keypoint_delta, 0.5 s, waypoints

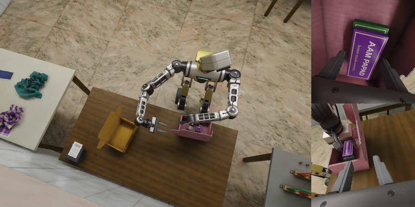R -16 1467 306, 88 44 -18, -21 2 -98, 40. L 225 1608 347, 22 97 -6, 25 0 97, 70. Base. Camera 2440, -5 94 33, 100 6 0

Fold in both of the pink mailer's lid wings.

R500500500499500494501500506 L579442515433506517435506517 B500500500
